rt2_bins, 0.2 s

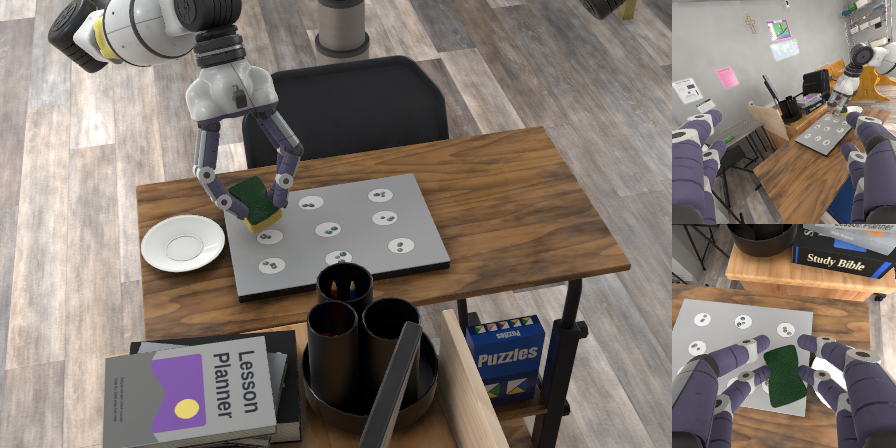R 924 -441 822, 51 5 -86, 4 -100 -3, 44, tips 29 -35 234, 29 35 234, -29 35 235, -29 -35 235. L 697 138 1083, 76 -65 -7, -63 -69 -36, 202, tips 29 117 235, 29 -117 234, -29 -117 234, -29 117 234. Camera 2130 -641 1841, -72 20 -67, 30 95 -3

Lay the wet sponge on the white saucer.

0 125 92 126 127 129 109 199 128 128 128 128 128 128 128 128 128 128 128 128 128 128 128 128 128 128 0 128 128 128 128 128 128 128 128 128 128 128 128
